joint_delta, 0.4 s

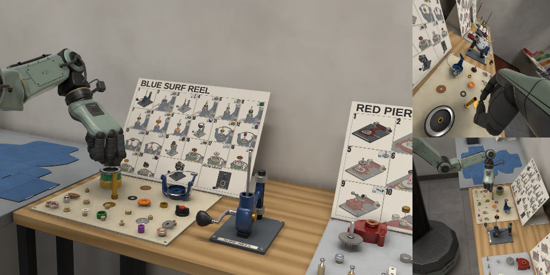R joints -62 27 69 -35 -110 111, 430 414 85, 2 2 -100, 56 -83 -1, 1, tips 22 42 129, 24 71 131, 8 52 81, -13 50 72. Torso joints 730. Base. Camera 360 -660 440, 28 93 -25, 96 -28 5

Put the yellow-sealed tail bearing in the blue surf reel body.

R515435635466554301499t501505498i501496498m500501498r500501497 B500500500
